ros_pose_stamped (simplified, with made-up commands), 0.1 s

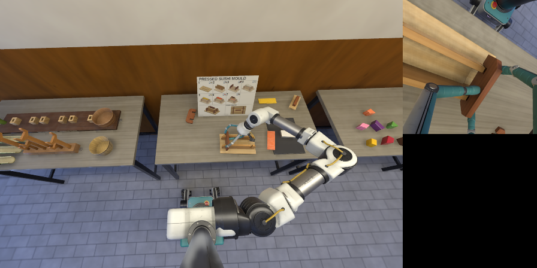R 471 -226 76, -2 33 -94, 7 94 32, 78, tips 0 16 188, 50 32 200, -51 33 199. Base. Camera 79 -12 1018, 43 -2 -90, -5 -100 -1
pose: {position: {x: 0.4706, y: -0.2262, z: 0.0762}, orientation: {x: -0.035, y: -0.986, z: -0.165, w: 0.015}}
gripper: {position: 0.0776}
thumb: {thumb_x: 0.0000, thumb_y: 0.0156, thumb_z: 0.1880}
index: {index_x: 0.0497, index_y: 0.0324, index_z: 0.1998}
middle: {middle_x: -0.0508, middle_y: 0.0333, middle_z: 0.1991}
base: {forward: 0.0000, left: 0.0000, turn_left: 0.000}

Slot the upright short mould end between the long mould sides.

pose: {position: {x: 0.4702, y: -0.2266, z: 0.0670}, orientation: {x: -0.036, y: -0.985, z: -0.166, w: 0.022}}
gripper: {position: 0.0625}
thumb: {thumb_x: 0.0000, thumb_y: 0.0341, thumb_z: 0.1766}
index: {index_x: 0.0439, index_y: 0.0147, index_z: 0.1993}
middle: {middle_x: -0.0450, middle_y: 0.0151, middle_z: 0.1988}
base: {forward: -0.0001, left: 0.0000, turn_left: 0.000}
